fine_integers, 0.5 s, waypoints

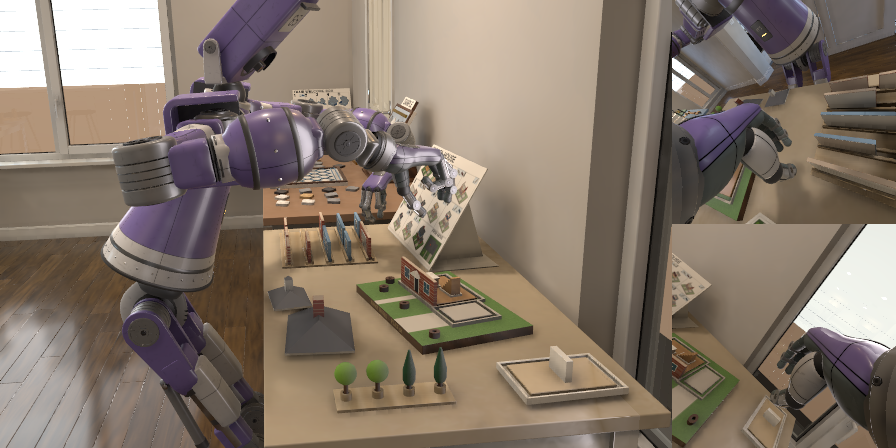R 420 -409 316, 40 14 -91, 85 31 42, 34, tips 15 22 124, 24 71 126, 6 71 126, -10 40 66. L 424 222 128, 1 -1 -100, 72 70 0, 28, tips 15 -26 124, 24 -68 126, 7 -68 126, -10 -41 66. Base. Camera 144 -1501 592, 10 96 -27, 99 -11 -2
41975,-40926,31618,16355,23268,5193,3408,1478,2215,12448,2393,7145,12577,586,7101,12578,-994,3994,6558,42383,22225,12766,12190,28805,-148,2752,1457,-2552,12436,2408,-6798,12566,656,-6811,12560,-1001,-4060,6585,0,0,0

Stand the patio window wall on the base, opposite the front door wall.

41962,-40893,31643,16351,23269,5196,3389,1464,2206,12448,2391,7150,12575,585,7106,12574,-994,4005,6541,41331,29484,11342,20550,23781,-17,2770,1468,-2534,12438,2407,-6759,12564,655,-6774,12555,-1000,-4060,6595,-14,14,-1
